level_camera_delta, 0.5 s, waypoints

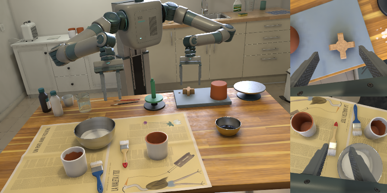R -188 482 1035, 5 88 -46, -99 0 -10, 52. L 229 645 1505, -6 95 -30, -98 0 19, 100. Base. Camera 731, -4 43 90, 100 9 0

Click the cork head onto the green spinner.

R500500500 L486538486 B500500500
